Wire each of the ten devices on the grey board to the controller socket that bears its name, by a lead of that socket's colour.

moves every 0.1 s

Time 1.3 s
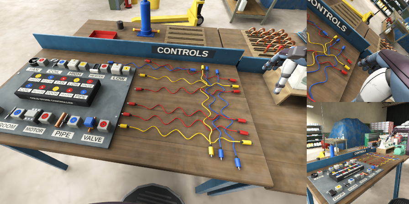C552 R582568320500600500522500598080t513490603i518589604m503590605r489590602l476588586e609529238 E512553

R499500500
E491507
E472521
E453536
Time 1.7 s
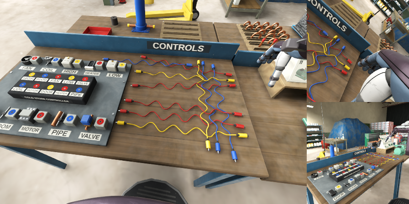C555 R577568325500600500517500599080t513490603i518589604m503590605r489590602l476588586e609528245 E509555

E450539
E464528
hold
hold
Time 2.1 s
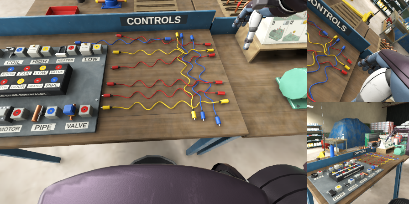C562 R561565338500600500502500600080t513490603i518589604m503590605r489590602l476588586e605526264 E500562

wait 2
R499499499
hold
R499498499
R499494500e500495500
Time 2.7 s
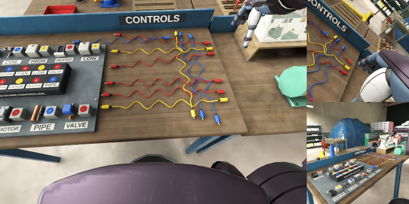C562 R561565338500600500501500600080t513490603i518589604m503590605r489590602l476588586e605526264 E500562

R499486500e500487500
R498478500e500480500
R498473499e500477499
R499475499e500478499
